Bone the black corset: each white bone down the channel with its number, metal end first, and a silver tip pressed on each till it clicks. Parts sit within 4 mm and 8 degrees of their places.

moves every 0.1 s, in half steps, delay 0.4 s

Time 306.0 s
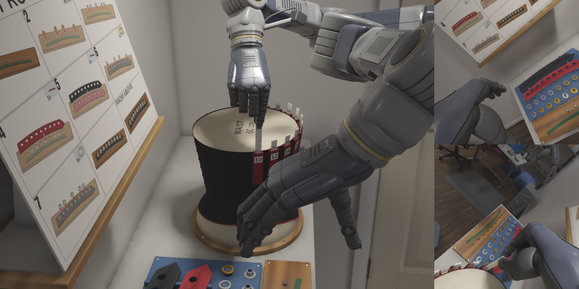C528 R518602466500600503503503400000t515539624i517551626m507545563r490542556l478542551e566578538 L523590363500600500599500486096t515512623i521394624m504394625r487393622l472396602e549554429

Rt500498500i500502500r500499500
Rt500497500i500503500
Rt500496500i500504500
Rt500494500i499508500m500498503r500500503l500498503
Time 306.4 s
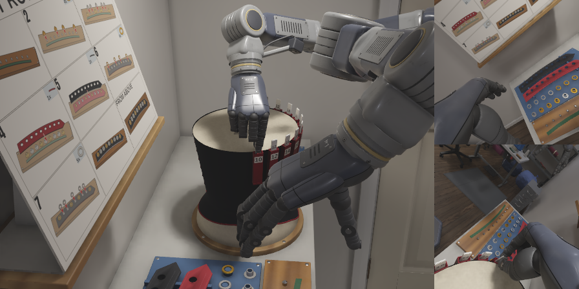C528 R517614468500600503503503400000t515538624i517552626m507545563r490543556l478542550e569585540 L523590363500600500599500486096t515512623i521394624m504394625r487393622l472396602e549554429

Rt500497500m500497505r500499504l500499503
Rm500500506r500499507l501498506
Rm500500504l501499503
Rr500499504l500500502
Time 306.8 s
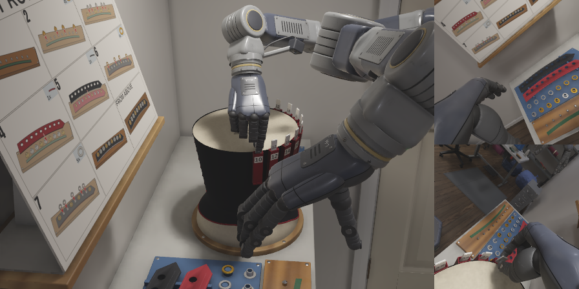C528 R518614468500600503503503400000t515535624i517555626m507545563r490542556l478542550e569585540 L523590363500600500599500486096t515512623i521394624m504394625r487393622l472396602e549554429

Rm499500502r500500502l500500502
Rm499500502r500500502
Rm500500502
Rm500500502l500500502
